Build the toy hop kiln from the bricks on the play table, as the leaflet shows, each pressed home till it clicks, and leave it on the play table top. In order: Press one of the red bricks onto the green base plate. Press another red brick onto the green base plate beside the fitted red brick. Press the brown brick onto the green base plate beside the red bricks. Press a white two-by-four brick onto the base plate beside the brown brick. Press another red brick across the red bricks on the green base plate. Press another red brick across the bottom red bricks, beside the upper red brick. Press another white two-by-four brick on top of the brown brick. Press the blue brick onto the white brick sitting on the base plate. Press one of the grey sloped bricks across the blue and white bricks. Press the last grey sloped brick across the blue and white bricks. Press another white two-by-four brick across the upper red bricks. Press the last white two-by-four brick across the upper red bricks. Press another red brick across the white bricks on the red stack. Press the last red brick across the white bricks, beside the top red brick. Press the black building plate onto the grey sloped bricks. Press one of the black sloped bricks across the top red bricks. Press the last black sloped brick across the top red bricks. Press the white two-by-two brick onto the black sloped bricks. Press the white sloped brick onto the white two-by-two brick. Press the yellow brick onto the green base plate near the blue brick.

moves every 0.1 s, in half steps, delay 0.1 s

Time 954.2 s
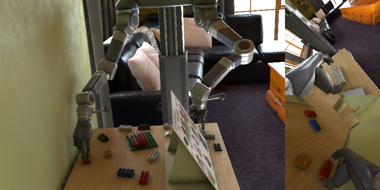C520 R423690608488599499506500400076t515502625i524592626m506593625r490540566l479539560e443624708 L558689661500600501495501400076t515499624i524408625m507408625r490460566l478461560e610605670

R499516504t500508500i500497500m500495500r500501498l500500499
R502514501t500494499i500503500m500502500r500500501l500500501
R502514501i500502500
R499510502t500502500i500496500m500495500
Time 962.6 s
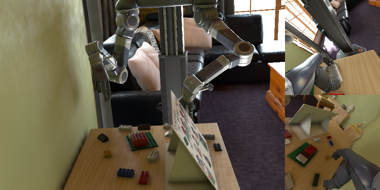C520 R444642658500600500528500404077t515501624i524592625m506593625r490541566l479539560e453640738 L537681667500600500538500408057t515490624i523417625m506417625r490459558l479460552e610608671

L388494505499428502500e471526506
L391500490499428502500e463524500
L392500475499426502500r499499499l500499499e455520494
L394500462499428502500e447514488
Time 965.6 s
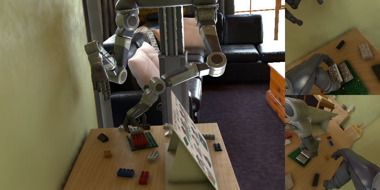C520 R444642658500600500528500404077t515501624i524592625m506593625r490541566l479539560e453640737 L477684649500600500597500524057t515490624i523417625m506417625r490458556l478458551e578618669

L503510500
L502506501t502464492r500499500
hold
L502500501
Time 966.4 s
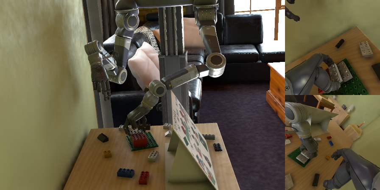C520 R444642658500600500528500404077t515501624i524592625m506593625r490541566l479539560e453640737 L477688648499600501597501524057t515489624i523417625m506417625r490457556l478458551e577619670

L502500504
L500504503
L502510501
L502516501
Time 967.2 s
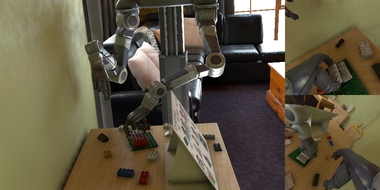C520 R444642658500600500528500404077t515501624i524592625m506593625r490541566l479539560e453639737 L477689648498600500597502524057t514491624i523419625m506418624r490457556l478458551e577619670

hold
hold
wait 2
L506516502t501480498i499509499m500508499
L506508502t500499500i500500501m500501500
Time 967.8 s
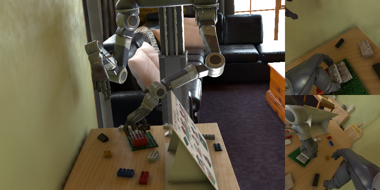C520 R444642658500600500528500404077t515501624i524592625m506593625r490541566l479539560e453640737 L477690648498600500597502524057t514491624i523419625m506419624r490457556l478458551e576619670

L505504504t500502500i500499500m500499500
L505500504t500503500i500498500m500498500
L505496504t500503500i500497500m500497500
L503492502t500506500i500492500m500492501r500501502l500501501
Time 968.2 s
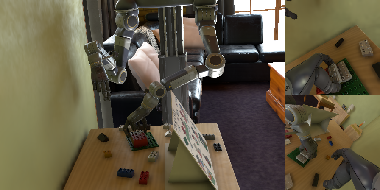C520 R444642658500600500528500404077t515501624i524592625m506593625r490541566l479539560e453640737 L477690648499600501597500524063t514495624i523416625m506416624r490457556l478458551e577619670

L500486503i500492500m500491501r500500504l501502505
L502480501m500495501r500501504l500501504
L512470507500502500500t501500500r500503504l501502504
L527464514500504500500r500502504l501501504
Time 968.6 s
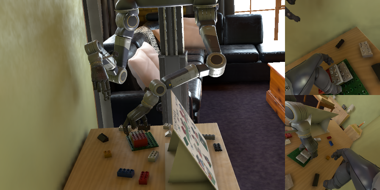C520 R444642658500600500528500404077t515501624i524592625m506593625r490541566l479539560e453640737 L478686649499600500597501524077t514500624i523408625m506408625r490458560l478460555e578618670

L552474528500508500500r500501505l501500504e555500506
L575488540500510500500r500499503e577506519
L595496547500514500500r500500502e594508531
L606500548500516500500e599500538
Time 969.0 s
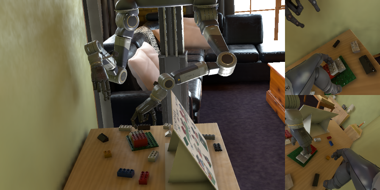C520 R444642658500600500528500404077t515501624i524592625m506593625r490541566l479539560e453640737 L491682655499600500598501518076t515499624i523408625m506408625r490460565l479461559e590619672

L610500543500516500500e599486538
L608500535501516498500
L609502523501518498500
L611502514501518498500
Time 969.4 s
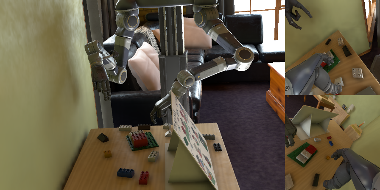C520 R444642658500600500528500404077t515501624i524592625m506593625r490541566l479539560e453640737 L515682663499600500600501506076t515499624i523408625m506408625r490460566l479461559e612617681

L612500503501516498500
L611500490501516498500
L613500478501516498500
L611500470500516500500
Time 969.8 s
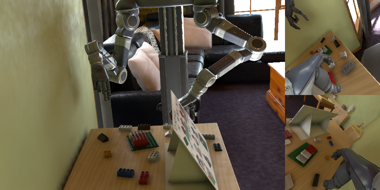C520 R444642658500600500528500404077t515501624i524592625m506593625r490541566l479539560e453640737 L539682663499600500600501493076t515499624i523408625m506408625r490460566l479461559e629607689

L609500463500516500500
L604502460501516498500e520484520
L590504462501514498500e511486505
L571506468498512499500e504494501
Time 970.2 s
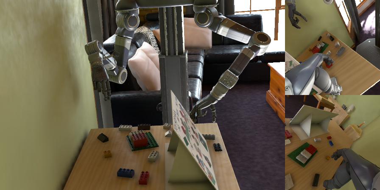C520 R444642658500600500528500404077t515501624i524592625m506593625r490541566l479539560e453640737 L563682654499600500598501481076t515499624i523408625m506408625r490460566l479461559e637603697

L543510482
L519512491
L506508499501502498500
hold
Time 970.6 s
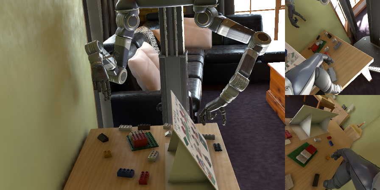C520 R444642658500600500528500404077t515501624i524592625m506593625r490541566l479539560e453640737 L571684650499600500597501477076t515499624i523408625m506408625r490460566l479461559e637603698

hold
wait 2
L498498503
hold
L499500502
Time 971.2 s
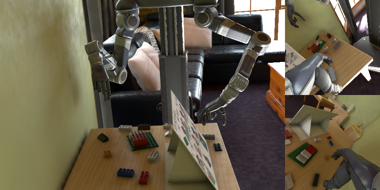C520 R444642658500600500528500404077t515501624i524592625m506593625r490541566l479539560e453640737 L571684651500600500597500477076t515499624i523408625m506408625r490460566l479461559e637603697

hold
hold
hold
B501499503
B503496512
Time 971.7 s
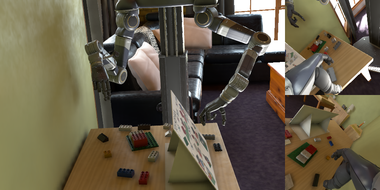C520 R444642658500600500528500404077t515501624i524592625m506593625r490541566l479539560e453640737 L571685650500600500597500477076t515499624i523408625m506408625r490460566l479461559e637603697

B506492525
B509488538
B512485548
B514482557
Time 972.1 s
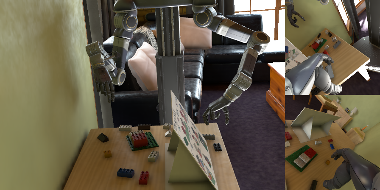C520 R449642648500600500536500407077t515501624i524592625m506593625r490541566l479539560e451640730 L576685652500600500599500486076t515499624i523408625m506408625r490460566l479461559e637603703

B516479565
B517478571
B518478574
B518478574
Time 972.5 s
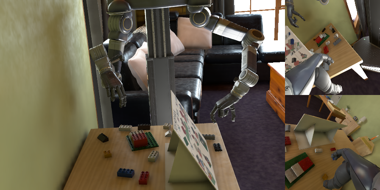C520 R463642628500600500555500416077t515501624i524592625m506593625r490541566l479539560e447640710 L585684659500600500600500506076t515499624i523408625m506408625r490460566l479461559e636603720

B518478571
B517479567
B515481561
B512484553
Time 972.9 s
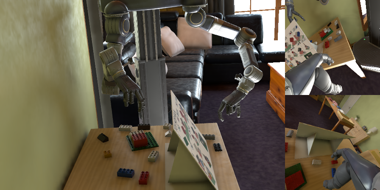C520 R481642611500600500572500430077t515501624i524592625m506593625r490541566l479539560e449640687 L594685667500600500596500528076t515499624i523408625m506408625r490460566l479461559e630603738

B510487543
B507490531
B504494518
hold
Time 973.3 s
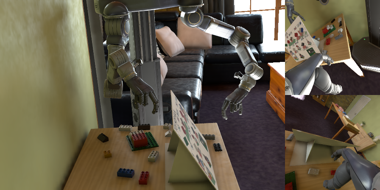C520 R493642603500600500579500439077t515501624i524592625m506593625r490541566l479539560e452640673 L599685672500600500592500539076t515499624i523408625m506408625r490460566l479461559e625603749

hold
B500500500
Li500498500m500502499
Lt500504500i498495500m499517494
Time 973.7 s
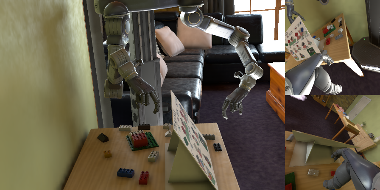C520 R493642603500600500580500439077t515501624i524592625m506593625r490541566l479539560e453640672 L599684673500600500592500539076t515499624i523408625m506408625r490460566l479461559e624603750

Lt500508500i495490500m499536480
Lt500511499i494489499m500542459
Lt500509499i494493498m501527458
Lm501510473
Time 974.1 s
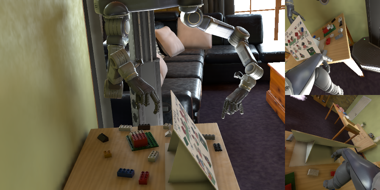C520 R493642603500600500580500440077t515501624i524592625m506593625r490541566l479539560e453640672 L599685673500600500592500539070t515509624i518396624m505452592r490460566l479461559e624603750

hold
hold
Lm500500499
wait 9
R495502497
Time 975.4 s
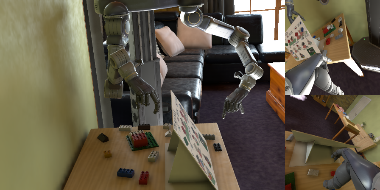C520 R493642603500600500580500440077t515501624i524592625m506593625r490541566l479539560e453640672 L599685673500600500592500539071t515512623i515397624m506456574r490460566l479461559e624603750

R491508492500498500500
R481522479500492500500
R467536462500488500500
R457556448500484500500
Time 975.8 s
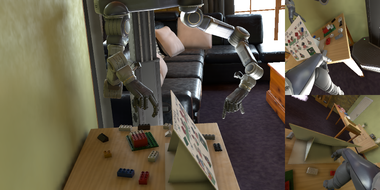C520 R490646599500600500582500443077t515501624i524592625m506593625r490541566l479539560e452640671 L599685673500600500592500539071t515512623i515397624m506456574r490460566l479461559e624603750

R452572439500480500500
R448578434497478499500
R446580435497480499500
R447584437500480500500
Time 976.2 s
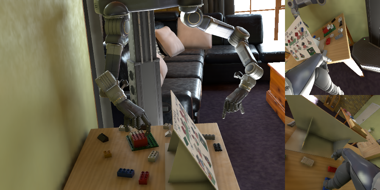C520 R480662585500600500590500456077t515501624i524592625m506593625r490541566l479539560e449637666 L599685673500600500592500539071t515512623i515397624m506456574r490460566l479461559e624603750

R450584440500480500500
R459580450498484501500
R470574463498488501500
R483562480
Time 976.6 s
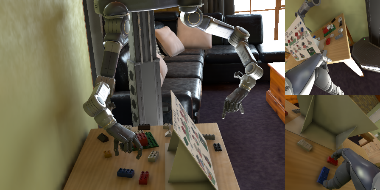C520 R470680573500600501595500468077t515501624i524592625m506593625r490541566l479539560e445630655 L599684673500600500592500539071t515512623i515397624m506456574r490460566l479461559e624603750

R492546494498498501500
R498526501
R499510503
R499502503
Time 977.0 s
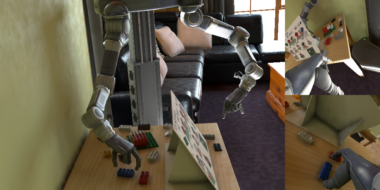C520 R468689571500600500595500470077t515501624i524592625m506593625r490541566l479539560e445628650 L599684673500600500592500539071t515512623i515397624m506456574r490460566l479461559e624603750

hold
hold
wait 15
R497502503
R495504504
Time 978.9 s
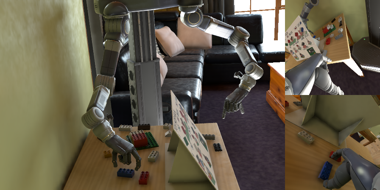C520 R468689571500600500595500470077t515501624i524592625m506593625r490541566l479539560e445628651 L599684673500600500592500539071t515512623i515397624m506456574r490460566l479461559e624603750

R494512506500502500500
R492518507
R494520506
R497518503t500506500i500496500m500496500
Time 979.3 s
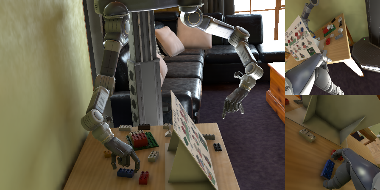C520 R467692572500600500595500469077t515501624i524592625m506593625r490541566l479539560e445628651 L599684673500600500592500539071t515512623i515397624m506456574r490460566l479461559e624603750

R500514500t500507500i500495500m500495500
R500506500t500507500i500495500m500495500
Rt500506500i500495500m500495500
Rt500506500i500495500m500495500
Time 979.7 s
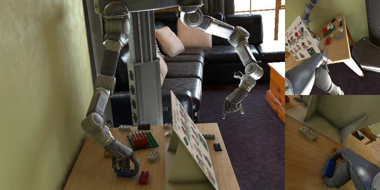C520 R467695572500600500595500469064t515508624i524587625m506587625r490541566l479539560e446628650 L599684673500600500592500539071t515512623i515397624m506456574r490460566l479461559e624603750

Rt500501500i500495500m500495500
Rt500506500i500497500m500498499
Rt501521498i499492499m500492498r500500498l500501498
Rt502534494i499486499m500487497r500500497l501500497
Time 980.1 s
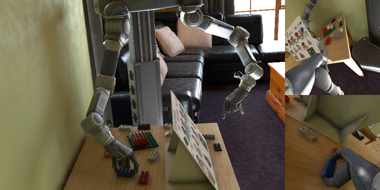C520 R467695572500600500595500469060t515509624i524584625m506584625r490541566l479539560e446628650 L599684673500600500592500539071t515512623i515397624m506456574r490460566l479461559e624603750

Rt503536492i498483498m500484496l501500497
Rt503536492i498481498m500482496r500500497l501500497
R504496507500502500500r500500497
R510492514500504500500r500500497l500500498
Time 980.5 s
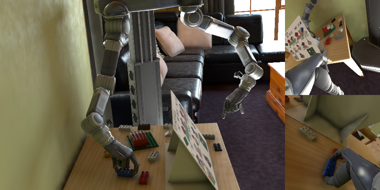C520 R467695572500600500595500469058t515512624i523584625m506584625r490540562l479539556e446628650 L599684673500600500592500539071t515512623i515397624m506456574r490460566l479461559e624603750

R524484530500508500500i499481498r500500497l500500498
R538472549500514500500
R554462567500520500500r500501497l500501498
R565458574500524500500
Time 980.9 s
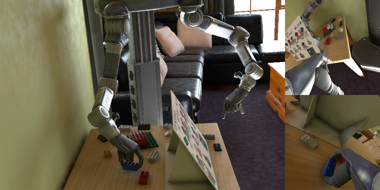C520 R474691580500600500592500461058t515511624i524584625m506584625r491540558l479539553e448634660 L599684673500600500592500539071t515512623i515397624m506456574r490460566l479461559e624603750

R565456576500524500500
R561458569500522500500r499501499l500501499
R551468557499518498500
R539478546499514498500
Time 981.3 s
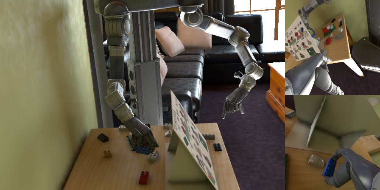C520 R488682596500600500584500446058t515511624i524584625m507584625r490542556l478541552e455642680 L599684673500600500592500539071t515512623i515397624m506456574r490460566l479461559e624603750

R527488532500510500500
R517494520500506500500
R507498510
R501500504
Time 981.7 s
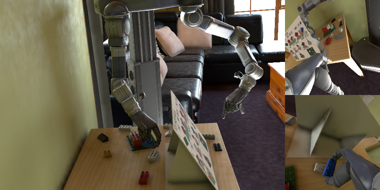C520 R493679602500600500580500440058t515511624i524584625m507584625r490542556l478541551e459643689 L599685673500600500592500539071t515512623i515397624m506456574r490460566l479461559e624603750

R499500503
hold
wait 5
B499502495
B496506484
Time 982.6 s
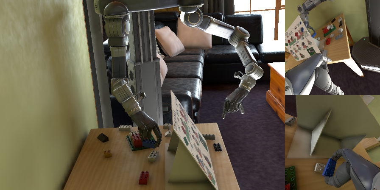C520 R493680602500600500580500440058t515511624i524584625m507584625r490542556l478541551e459643690 L599685673500600500592500539071t515512623i515397624m506456574r490460566l479461559e624603750

R499498503500502500500 B493510471
B491515458
B489519448
B487522439
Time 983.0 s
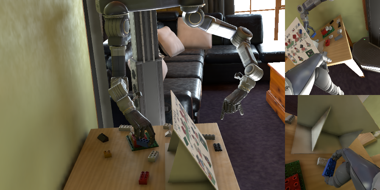C520 R485680607500600500574500433058t515511624i524584625m507584625r490542556l478541551e459643698 L596684669500600500595500532071t515512623i515397624m506456574r490460566l479461559e628603744

B486524433
R500500500 B485526429
B485526427
B485526427
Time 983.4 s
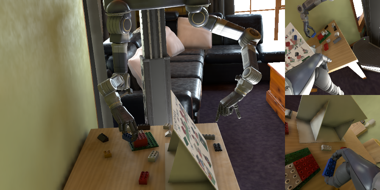C520 R468680623500600500559500419058t515511624i524584625m507584625r490542556l478541551e460643717 L589684661500600500599500512071t515512623i515397624m506456574r490460566l479461559e635603728

B486525431
B487522437
B489519445
B490516455
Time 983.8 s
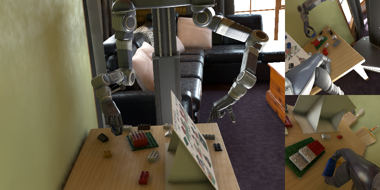C520 R453679643500600500540500409058t515511624i524584625m507584625r490542556l478541551e465643736 L579684654500600500600500490071t515512623i515397624m506456574r490460566l479461559e639603709

B492512466
B495507479
B498503492
hold
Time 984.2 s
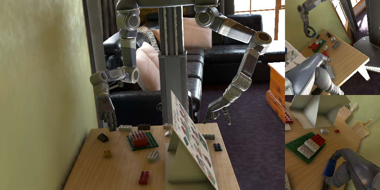C520 R447679655500600500530500405058t515511624i524584625m507584625r490542556l478541551e469643746 L574685652500600500598500480071t515512623i515397624m506456574r490460566l479461559e639603700

hold
hold
hold
hold
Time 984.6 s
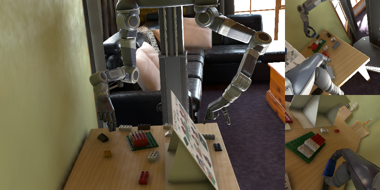C520 R447680654500600500530500405058t515511624i524584625m507584625r490542556l478541551e469643746 L574685652500600500598500479071t515512623i515397624m506456574r490460566l479461559e639603700

hold
hold
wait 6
Rt504536491m499483497r500501499l500501499
hold
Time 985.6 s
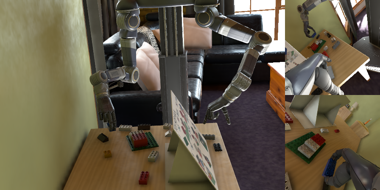C520 R447680655500600500530500405058t515511624i524584625m507584625r490542556l478541551e469643746 L574685652500600500598500479071t515512623i515397624m506456574r490460566l479461559e639603700

hold
hold
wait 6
Rt501535492
hold
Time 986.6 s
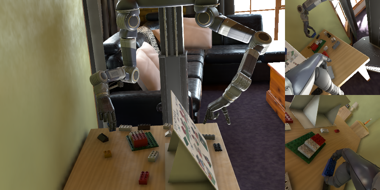C520 R447680655500600500530500405057t517512624i524584625m506584625r490543555l478542550e469643746 L574685652500600500598500479071t515512623i515397624m506456574r490460566l479461559e639603700

hold
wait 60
Rt501535491
hold
hold
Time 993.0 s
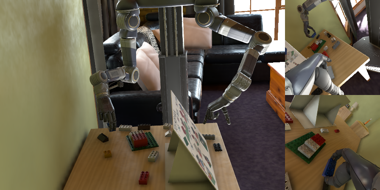C520 R447680655500600500530500405058t515512624i524584625m506584625r490543555l478542550e469643746 L574685652500600500598500479071t515512623i515397624m506456574r490460566l479461559e639603700

hold
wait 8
Rt504535491
hold
hold
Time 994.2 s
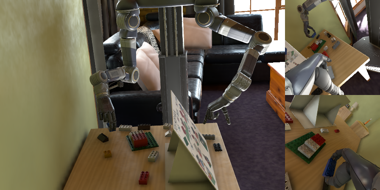C520 R447680655500600500530500405057t515512624i524584625m506585625r490543555l478542550e469643746 L574685652500600500598500479071t515512623i515397624m506456574r490460566l479461559e639603700

hold
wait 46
R502490501500496500500 L497500500t500490502i500507501
R506484502500490500500 L492500497i500511501
R516486502500476500500t504535491m500482497 L483502487500502500500t500492501i500503500
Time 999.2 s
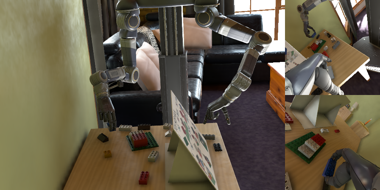C520 R447679655500600500531500405057t515512624i524584625m506585625r490543555l478542550e469643746 L574685652500600500598500479067t515510624i515399625m506456574r490460566l479461559e639603700

R528492504500460500500 L473506476t500496500i500499499
R538496504500446500500 L466508469500502500500t500497499i500502499
R543498503500436500500 L464510467500504500500t500499500i500502500
R546500505501432498500 L468512473t500487501i500514501m500500498r500500498l500500499
